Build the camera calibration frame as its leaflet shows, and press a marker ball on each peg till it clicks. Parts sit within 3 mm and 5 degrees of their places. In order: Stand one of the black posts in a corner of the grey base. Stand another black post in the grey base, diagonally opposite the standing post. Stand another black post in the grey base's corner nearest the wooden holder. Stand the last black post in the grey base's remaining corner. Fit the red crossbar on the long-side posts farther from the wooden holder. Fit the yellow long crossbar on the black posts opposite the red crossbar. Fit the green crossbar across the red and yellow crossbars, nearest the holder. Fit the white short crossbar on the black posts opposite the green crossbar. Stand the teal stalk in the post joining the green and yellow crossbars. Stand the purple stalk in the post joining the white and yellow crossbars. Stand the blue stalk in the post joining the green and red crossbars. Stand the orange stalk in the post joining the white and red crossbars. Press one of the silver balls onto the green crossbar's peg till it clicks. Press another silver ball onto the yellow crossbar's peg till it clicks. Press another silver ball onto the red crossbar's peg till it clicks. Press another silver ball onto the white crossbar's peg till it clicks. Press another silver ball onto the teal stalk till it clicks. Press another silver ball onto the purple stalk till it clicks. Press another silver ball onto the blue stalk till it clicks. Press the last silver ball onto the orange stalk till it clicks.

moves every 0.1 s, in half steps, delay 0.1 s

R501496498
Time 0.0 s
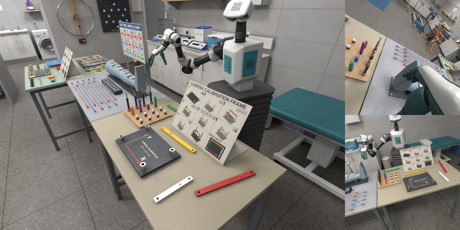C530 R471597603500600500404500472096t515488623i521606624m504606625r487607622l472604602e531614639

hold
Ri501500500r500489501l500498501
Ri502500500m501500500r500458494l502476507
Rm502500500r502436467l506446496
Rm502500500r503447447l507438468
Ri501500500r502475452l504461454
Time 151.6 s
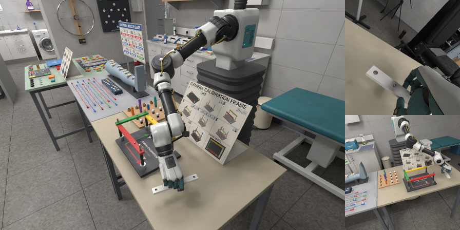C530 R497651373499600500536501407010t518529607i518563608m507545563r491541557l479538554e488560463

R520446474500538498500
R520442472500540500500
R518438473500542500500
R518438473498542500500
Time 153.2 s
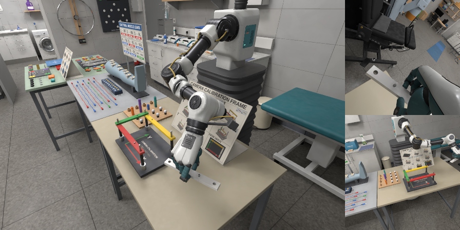C530 R509614352501600501445501417010t518529607i518563608m507545563r491541557l479538554e501568453

hold
hold
hold
R501496504
hold
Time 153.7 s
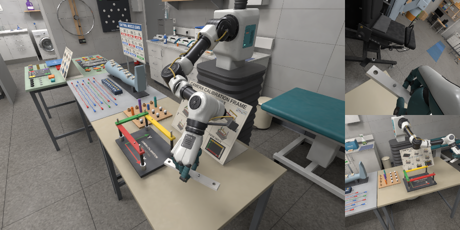C530 R509614352500600500445501416010t518529607i518563608m507545563r491541557l479538554e501568453

hold
hold
hold
B504503496
B509508490
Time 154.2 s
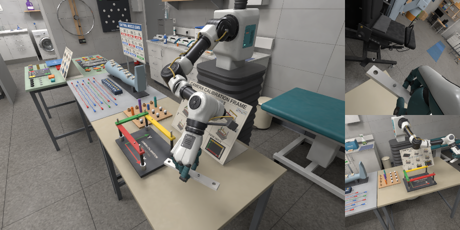C530 R508614353501600500445501416010t518529607i518563608m507545563r491541557l479538554e500568453

B515513484
B520517479
B526522473
B531526468
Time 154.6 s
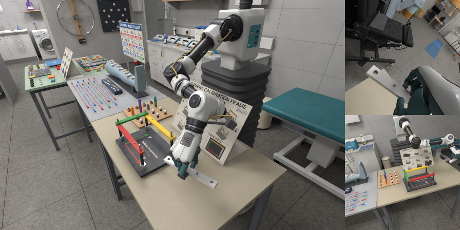C530 R508614355501600500441501419010t518529607i518563608m507545563r491541557l479538554e504568455

B536529463
B541532459
B545535455
B548538451
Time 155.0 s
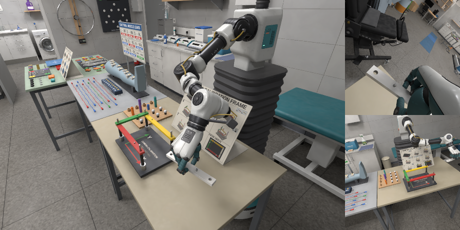C530 R508614359501600500432501427010t518529607i518563608m507545563r491541557l479538554e515568459

B551540448
B553542446
B554543445
B556544443
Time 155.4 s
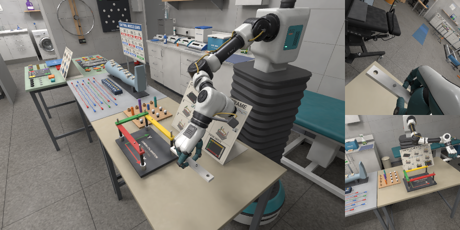C530 R510614365501600500421501438010t518529607i518563608m507545563r491541557l479538554e531568462

B556543443
B556543444
B556543444
B553542446
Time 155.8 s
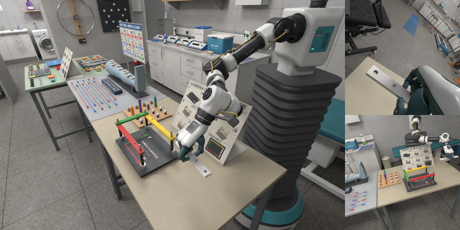C530 R511614371501600500412501452010t518529607i518563608m507545563r491541557l479538554e549568463

B551540448
B548538451
B545535454
B541533458
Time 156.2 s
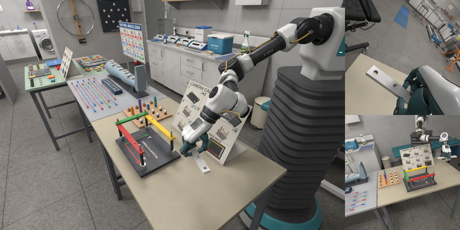C530 R514614376501600500406501466010t518529607i518563608m507545563r491541557l479538554e566568461

B535528464
B531525468
B526521473
B520517479
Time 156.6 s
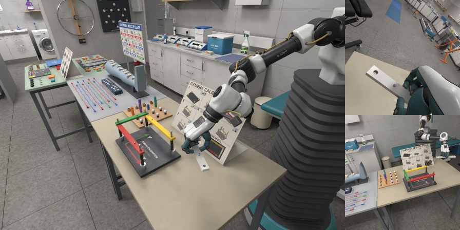C530 R516614379501600500403501476010t518529607i518563608m507545563r491541557l479538554e578568458

B515512485
B509508490
hold
B503501497
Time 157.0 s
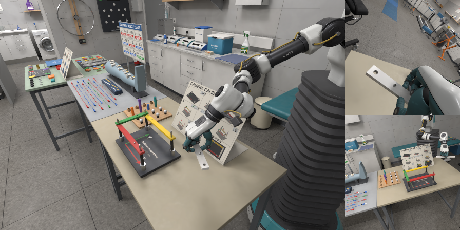C530 R517615380501600500402501480010t518529607i518563608m507545563r491541557l479538554e583568457

B508501493
B513503487
B518504483
B523505478
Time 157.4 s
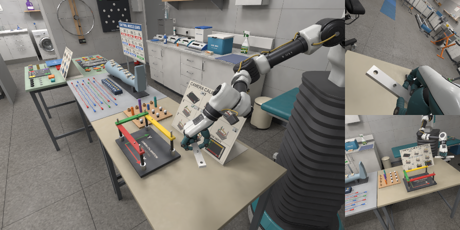C530 R516614382501600500402501483010t518529607i518563608m507545563r491541557l479538554e583568456

B528506473
B533507469
B537507464
B541508461
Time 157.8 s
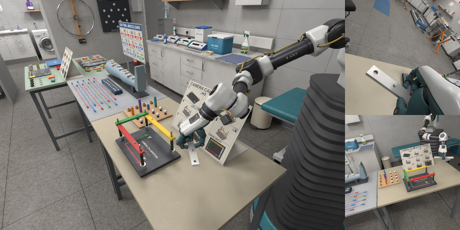C530 R511614384501600500400501491010t518529607i518563608m507545563r491541557l479538554e584568453

B544509458
R501496498 B547509455
B549509453
B552510450
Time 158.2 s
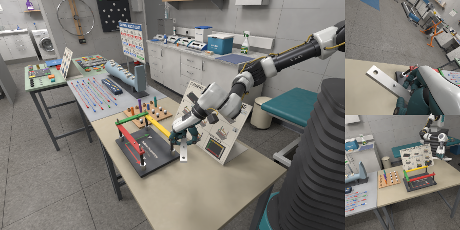C530 R505614390501600500400501504010t518529607i518563608m507545563r491541557l479538554e586568449

B553510449
B554510448
B554510449
B555510448
